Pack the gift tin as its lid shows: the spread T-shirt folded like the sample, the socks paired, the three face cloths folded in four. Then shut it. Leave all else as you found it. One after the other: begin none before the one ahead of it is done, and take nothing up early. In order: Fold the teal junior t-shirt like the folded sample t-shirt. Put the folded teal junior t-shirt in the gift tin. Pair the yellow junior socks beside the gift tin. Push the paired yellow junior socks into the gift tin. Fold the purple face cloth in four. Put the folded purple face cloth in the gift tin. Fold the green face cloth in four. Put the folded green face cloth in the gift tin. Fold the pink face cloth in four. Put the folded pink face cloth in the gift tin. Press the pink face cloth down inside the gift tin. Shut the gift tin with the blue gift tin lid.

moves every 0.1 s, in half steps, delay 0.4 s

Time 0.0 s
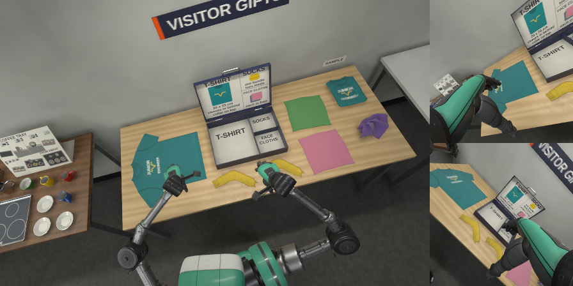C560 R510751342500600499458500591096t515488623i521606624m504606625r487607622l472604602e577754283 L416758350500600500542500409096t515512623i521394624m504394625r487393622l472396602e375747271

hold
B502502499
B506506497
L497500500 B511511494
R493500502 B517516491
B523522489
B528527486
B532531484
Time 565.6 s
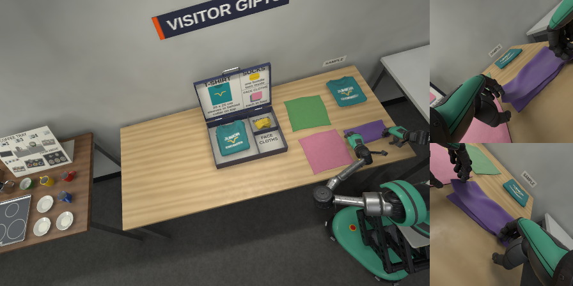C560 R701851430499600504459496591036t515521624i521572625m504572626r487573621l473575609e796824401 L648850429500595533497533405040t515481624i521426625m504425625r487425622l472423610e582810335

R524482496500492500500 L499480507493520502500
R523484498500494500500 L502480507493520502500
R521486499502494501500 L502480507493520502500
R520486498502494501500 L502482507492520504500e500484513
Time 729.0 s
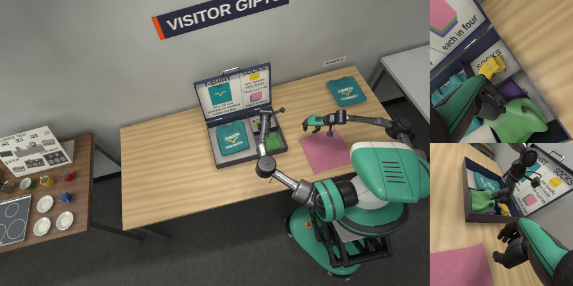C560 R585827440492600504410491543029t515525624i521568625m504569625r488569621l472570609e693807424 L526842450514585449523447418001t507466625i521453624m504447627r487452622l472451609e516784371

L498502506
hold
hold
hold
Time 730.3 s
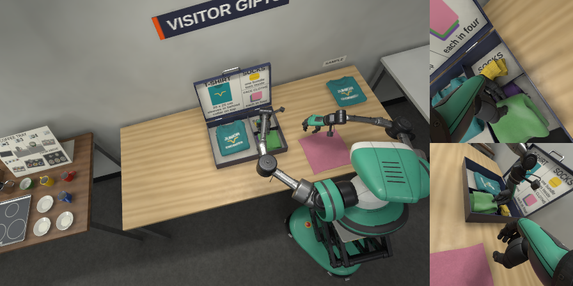C560 R585827440492600504410491543029t515525624i521568625m504569625r488569621l472570609e693807424 L526843453513587452523450417024t515473624i522435626m504434625r487433622l471433610e516785372

L500494500
L500496500504500501500
L500496500
L500496497
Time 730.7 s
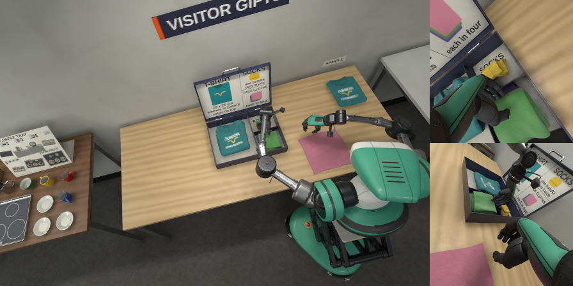C560 R585827440492600504410491543029t515525624i521568625m504569625r488569621l472570609e693807424 L526842453513588454523452415031t515476624i520430625m504430625r488430622l472429609e515784370

hold
hold
hold
L502496501503500503500
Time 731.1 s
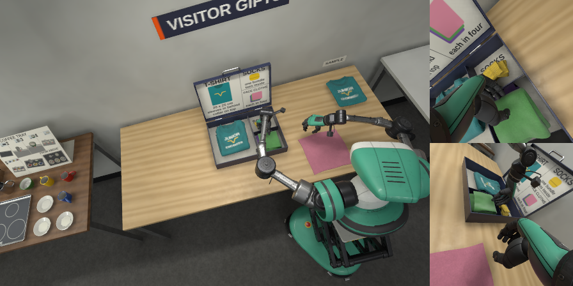C560 R585827440492600504410491543029t515525624i521568625m504569625r488569621l472570609e693807424 L526841453512589456523454414031t515476624i521430625m504430625r487430622l472429609e514784369

L502494501506500502500
L500490500507500501500
L498486499507500501500
L498484499509500502500
L501484498510500503500
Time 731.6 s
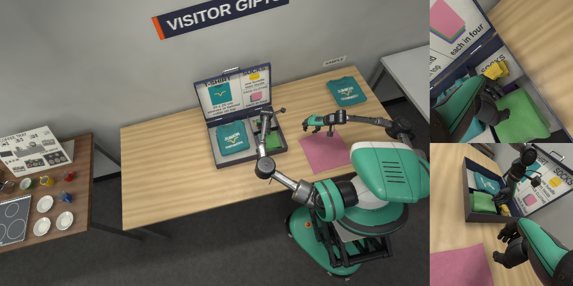C560 R585827440492600504410491543029t515525624i521568625m504569625r488569621l472570609e693807424 L526841453511590458524456413031t515476624i521430625m504430625r487430622l472429609e514784368

L501484498512500505500
L500484497513500503500
L500484497512500502500
L500486497512500502500
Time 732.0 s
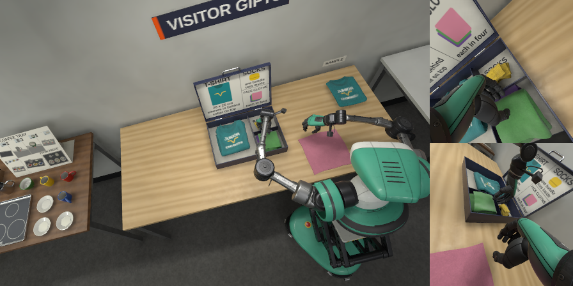C560 R585827440492600504410491543029t515525624i521568625m504569625r488569621l472570609e693807424 L526838453510593463524462411031t515476624i521430625m504430625r487430622l472429609e512783365

L501486496510502503500
L501488493510502503500e491492480
L499488492512502502500
L501486490512502502500
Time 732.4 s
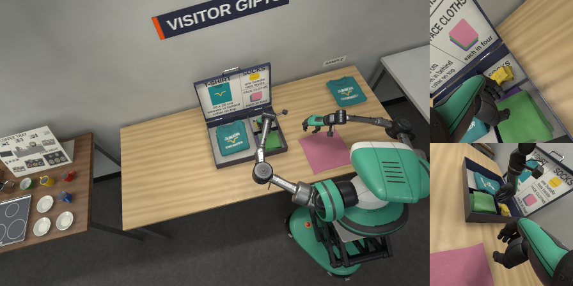C560 R585827440492600504410491543029t515525624i521568625m504569625r488569621l472570609e693807424 L526835453508596472525471408031t515476624i521430625m504430625r487430622l472429609e510783361

L502488488510502503500
L502488488510502503500
L502490486512502502500
L501490483512502502500
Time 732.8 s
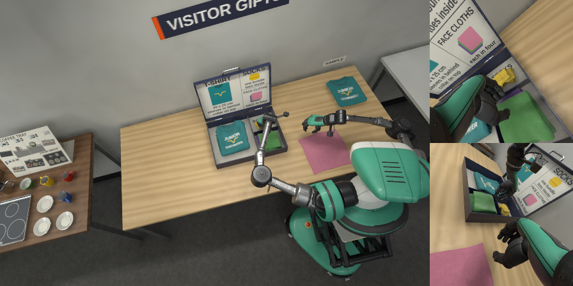C560 R585827440492600504410491543029t515525624i521568625m504569625r488569621l472570609e693807424 L525833452506598480524479405031t515476624i521430625m504430625r487430622l472429609e508782356

L501490483510502503500
L501490483510502503500
L503492484509502502500
L504494485507502501500
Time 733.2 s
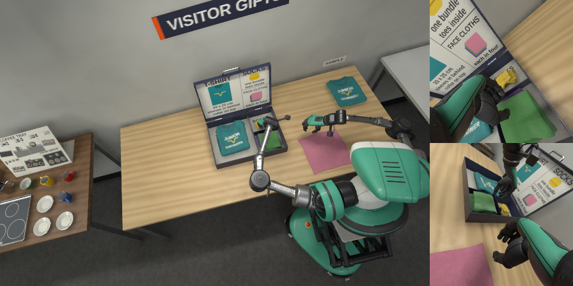C560 R585827440492600504410491543029t515525624i521568625m504569625r488569621l472570609e693807424 L526830449503599488523487404031t515476624i521430625m504430625r487430622l472429609e505783350

L503494490507502501500
L501496493
hold
L501500498500500500500
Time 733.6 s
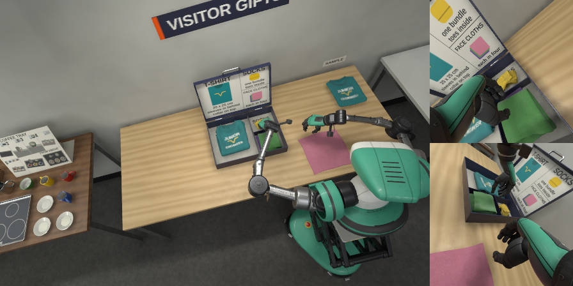C560 R585827440492600504410491543029t515525624i521568625m504569625r488569621l472570609e693807424 L526829446501600494522494403031t515476624i521430625m504430625r487430622l472429609e504784344

hold
hold
L498498499 B499500500
B490500500
B477500500
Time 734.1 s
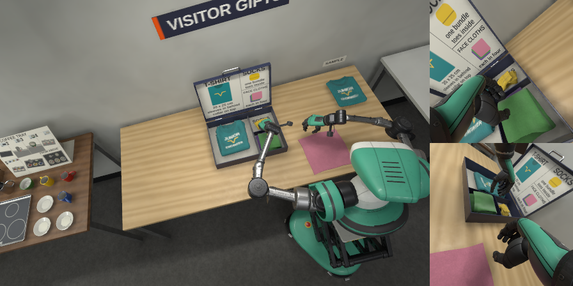C560 R585827440492600504410491543029t515525624i521568625m504569625r488569621l472570609e693807424 L526829445501600496522496402031t515476624i521430625m504430625r487430622l472429609e503785343

B468500500
B470500500
B482500500
hold
hold
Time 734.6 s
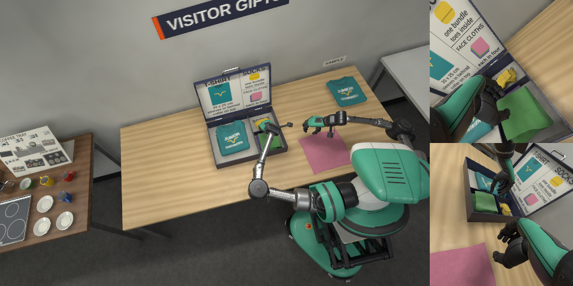C560 R587828435492600503410491543029t515525624i521568625m504569625r488569621l472570609e695807416 L527829440501600496522496402031t515476624i521430625m504430625r487430622l472429609e505785335

hold
hold
hold
hold
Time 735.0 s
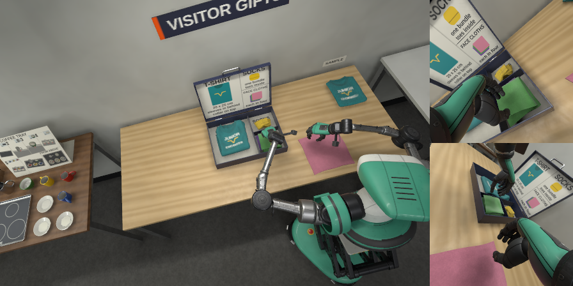C560 R588827427492600504410491543029t515525624i521568625m504569625r488569621l472570609e696807412 L529828433501600497522497402031t515476624i521430625m504430625r487430622l472429609e506785330

hold
hold
hold
hold
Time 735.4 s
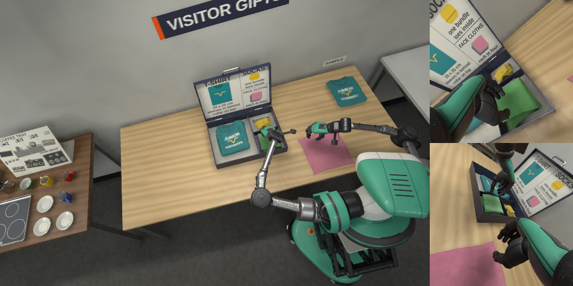C560 R588826427492600504410491543029t515525624i521568625m504569625r488569621l472570609e696807411 L529828432501600497522497402031t515476624i521430625m504430625r487430622l472429609e506785330

R513500500500504500500t500495500i500505500m500505500r500505500l500506500 L509496495t500505500i500496500m500495500r500495500l500495500
R527502502500510500500t500492500i500508500m500508500r500508500l500509500 L521496494t500507500i500494500m500493500r500493500l500493500
R543502505498514499500l500507500 L533494491502500501500t500506500
R554502504498518499500 L544492487l500497500
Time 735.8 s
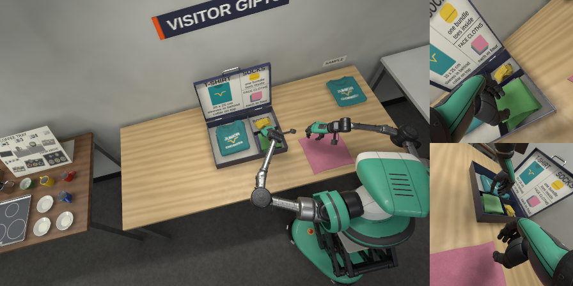C560 R588827428492600504410491543029t515525624i521568625m504569625r488569621l472570609e696807412 L529828433501600496522496402031t515476624i521430625m504430625r487430622l472429609e506785330

R561502504500522497500 L553494484503500500500
R564504504498526496500 L558496483503500500500
R564506504498526496500 L559496482503500500500
R560508503498526496500 L559498482503500500500
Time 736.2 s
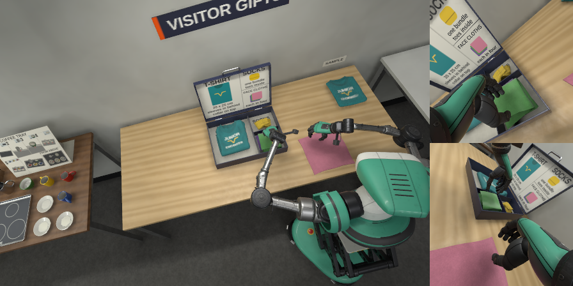C560 R595827428492600504414492550043t515518624i521576625m504576625r488576621l472578609e703807410 L534828432500600497522497402043t515482624i521425625m504424625r487423622l472422609e506784331

R557506501497526497500 L559500482
R552506500496526499500 L560502485501500498500
R550506500497526500500e534494484 L560504485e506488521
R545508499496526499500e533492486 L561506483500500497500e508486522
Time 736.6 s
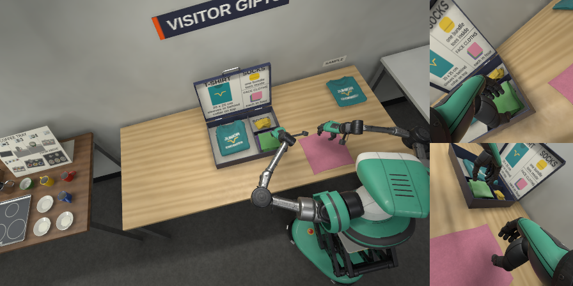C560 R608829430495600504424493565044t515517624i521576625m504577625r488577621l472579609e713807407 L546827428500600500522500402044t515483624i521424625m504424625r487423622l472421609e506784332

R544508497494526501500 L561508483501498496500
R542510496494526501500 L561514483501498496500
R539510496497526500500 L559516482
R537512497497526500500 L558516481500500497500
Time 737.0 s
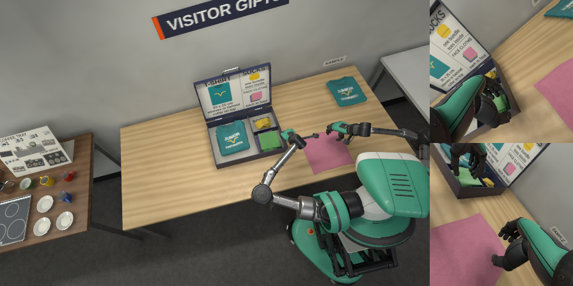C560 R619830430496600503438495579044t515517624i521576625m504577625r488577621l472579609e720807403 L559827425501600501522500402044t515483624i521424625m504424625r487423622l472421609e508782336

R535514495496526502500 L556520479499498494500
R532516496495524503500 L553524477501498493500
R528518497496520502500 L545524477
R521518497497516503500 L535524480501498496500e509498518
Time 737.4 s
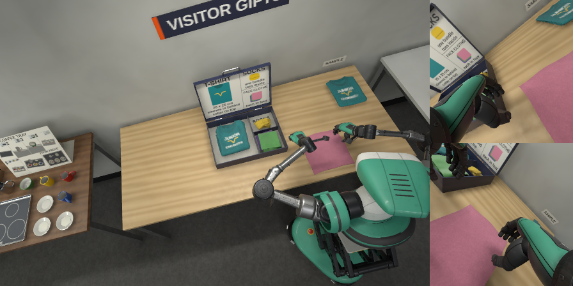C560 R628832429495600501454497589044t515517624i521576625m504577625r488577621l472579609e726807400 L572830421503600501523501403044t515483624i521424625m504424625r487423622l472421609e510782342

R514516496499512502500 L527522483
R510510498499508502500 L519516490
R506504499 L511508493
R503502500500502500500
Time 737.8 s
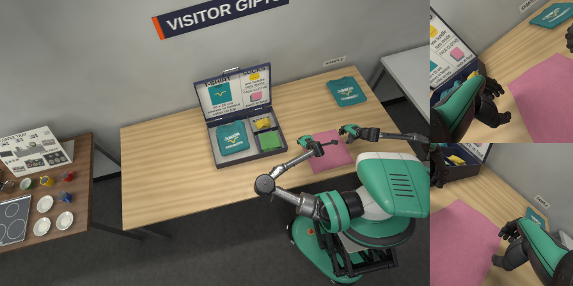C560 R634836428493600498470499595044t515517624i521576625m504577625r488577621l472579609e730808397 L582835417507600502524500403044t515483624i521424625m504424625r487423622l472421609e512782347

R500500500
hold
R500500500
R501508498 L500508500501500498500
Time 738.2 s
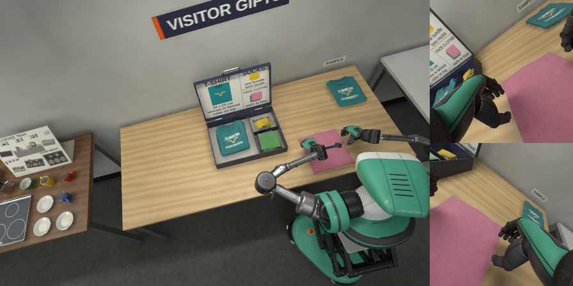C560 R636838428491600498475500597044t515517624i521576625m504577625r488577621l472579609e731809396 L586838415508600502525500403044t515483624i521424625m504424625r487423622l472421609e513782349

R501516498 L501516498
R503526497502500501500 L504526495
R503534497 L505534497502500501500
R505542497503500500500 L505542497503500500500
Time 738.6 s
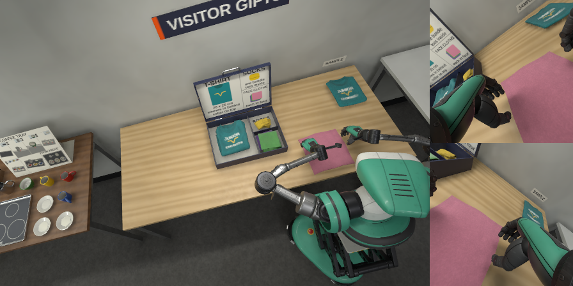C560 R636838428492600498475500597044t515517624i521576625m504577625r488577621l472579609e731809396 L586838415508600502525500403044t515483624i521424625m504424625r487423622l472421609e513783349

R505544497 L504544495503500500500
R505540497503498500500 L502540494
R503534497e509504489 L504534495502498501500
R501526498502500501500e506500492 L504524498504498501500
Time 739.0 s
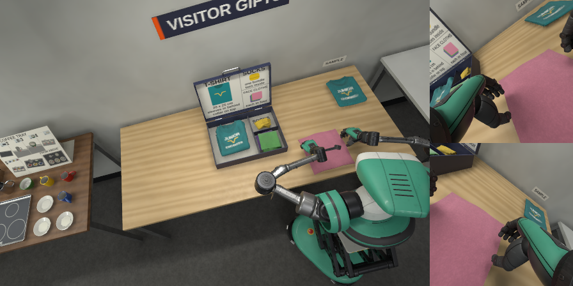C560 R636844427491600499475499597044t515517624i521576625m504577625r488577621l472579609e732811394 L586844414508600503525501403044t515483624i521424625m504424625r487423622l472421609e513786350

R503518500 L503516497
L500510497
R501502498
hold
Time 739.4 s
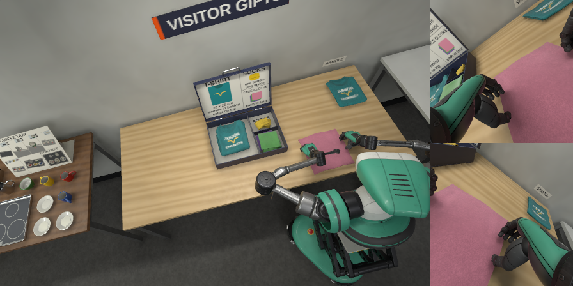C560 R637852427491600500474497597044t515517624i521576625m504577625r488577621l472579609e734813391 L587852414508600505526503403044t515483624i521424625m504424625r487423622l472421609e513789351

hold
R500504500 L500502500
R500508500 L500508500
R500510500 L501512498
